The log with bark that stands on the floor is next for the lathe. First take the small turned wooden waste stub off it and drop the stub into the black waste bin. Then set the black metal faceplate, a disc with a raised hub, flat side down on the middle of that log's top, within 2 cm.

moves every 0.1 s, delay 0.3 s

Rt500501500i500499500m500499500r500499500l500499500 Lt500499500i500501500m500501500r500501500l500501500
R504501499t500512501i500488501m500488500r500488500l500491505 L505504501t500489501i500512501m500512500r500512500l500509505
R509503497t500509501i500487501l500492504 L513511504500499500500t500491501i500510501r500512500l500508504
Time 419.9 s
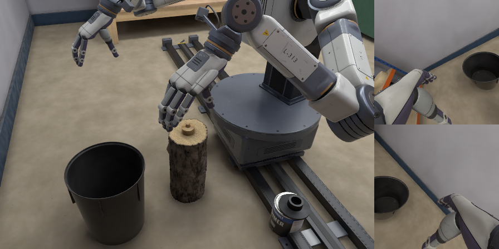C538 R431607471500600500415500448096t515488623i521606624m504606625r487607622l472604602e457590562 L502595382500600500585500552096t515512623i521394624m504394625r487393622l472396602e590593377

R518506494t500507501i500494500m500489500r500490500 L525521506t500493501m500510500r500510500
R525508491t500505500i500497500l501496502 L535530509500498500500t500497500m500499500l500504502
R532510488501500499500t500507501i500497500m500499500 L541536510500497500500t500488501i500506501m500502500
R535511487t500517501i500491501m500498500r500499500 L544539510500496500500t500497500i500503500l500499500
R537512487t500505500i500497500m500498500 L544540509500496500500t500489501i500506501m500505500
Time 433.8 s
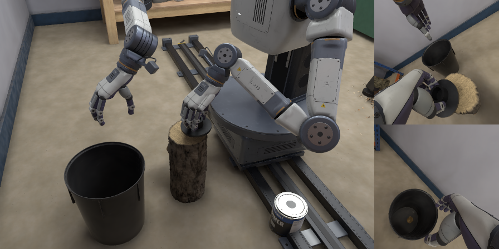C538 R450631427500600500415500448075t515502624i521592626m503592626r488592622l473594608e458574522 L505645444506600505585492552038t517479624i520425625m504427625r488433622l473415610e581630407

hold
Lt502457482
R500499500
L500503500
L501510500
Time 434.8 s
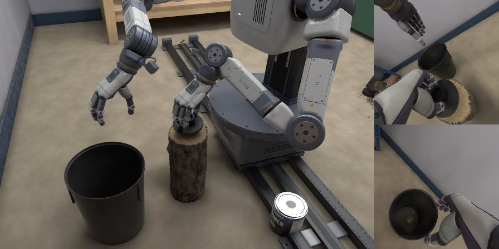C538 R450631427500600500415500448075t515502624i521592626m503592626r488592622l473594608e458574522 L503649447505600506585493552038t517479624i520425625m503427625r488433622l473415610e582631408

L501508501
L501506500t502457482i500528492
hold
L501504500
hold
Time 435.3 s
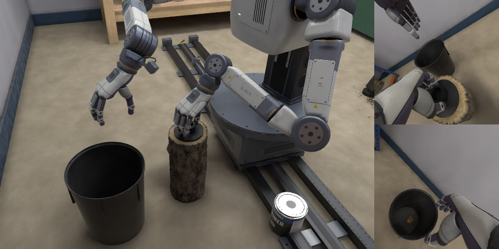C538 R450631427500600500415500448075t515502624i521592626m503592626r488592622l473594608e458574522 L503655447504600506585493552038t516479624i520425625m503427625r488433622l473414610e585632409

hold
Lt500477494i500515497m501509498l500499500
L501502500t501500500i500501500m500501500l500501500
Lt500502500i500498500m500498500r500498500l500498499
L501500501t500503500i499496500m500496500r500495500l500496499
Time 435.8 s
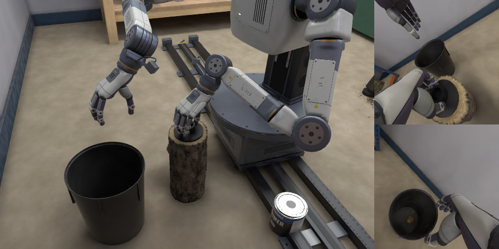C538 R450631427500600500415500448075t515502624i521592626m503592626r488592622l473594608e458574522 L503655447504600506585493552038t515479624i520425625m503427625r488433622l473414610e585632409

L501494500t500511500i500490500m500490500r500485500l499489496
L500484500t500523499i500476499m500478499r500475500l500487494
L499471498t500518500i501483500m500484500r500479500l500491496e484494496
L500460498t500509500i501495500l500493497e478492495
L508452498m501499500l499495498e479491494
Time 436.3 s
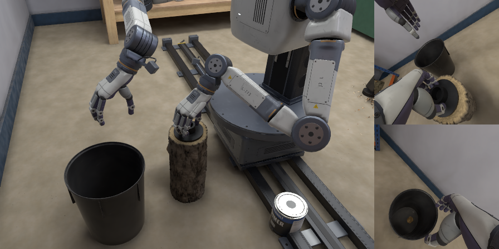C538 R450631427500600500415500448075t515502624i521592626m503592626r488592622l473594608e458574522 L503654447505600506585493552056t515488624i520416626m503418626r488422622l473407608e584632409

L518452500i500503500l499499500e482491494
L523462501t500499500l500503501e487484484
L522476501l500505502e490473471
L515490500e495475474
Ll500503502
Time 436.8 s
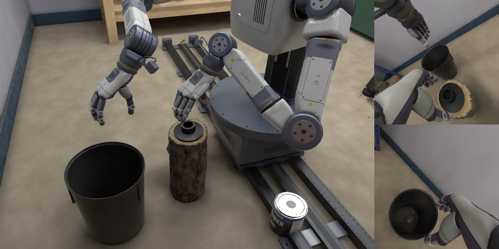C538 R450631427500600500415500448075t515502624i521592626m503592626r488592622l473594608e458574522 L507635446504600506585493552081t515501624i521406626m504405626r488406622l472400605e576627405

hold
L500500500500500500500l500501500
Ll500499500
L500500500
Ll501500500
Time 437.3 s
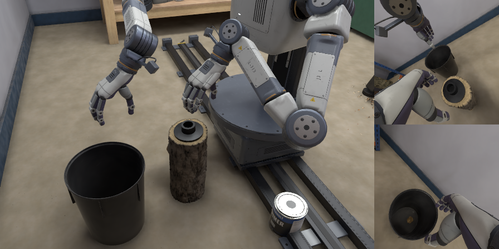C538 R450631427500600500415500448075t515502624i521592626m503592626r488592622l473594608e458574522 L512631446505600506585493552080t515501624i521406626m504405625r488406622l472406607e575621398

Ll500499500
hold
hold
hold
hold
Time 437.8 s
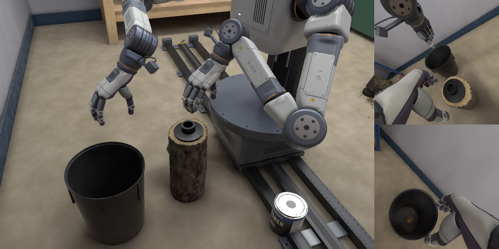C538 R450631427500600500415500448075t515502624i521592626m503592626r488592622l473594608e458574522 L512631446505600506585493552080t515501624i521406626m504405625r488406622l472404607e575621398

hold
hold
hold
hold
hold
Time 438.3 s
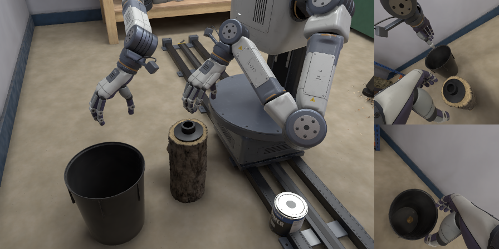C538 R450631427500600500415500448075t515502624i521592626m503592626r488592622l473594608e458574522 L512631446505600506585493552080t515501624i521406626m504405625r488406622l472405607e575621398

done
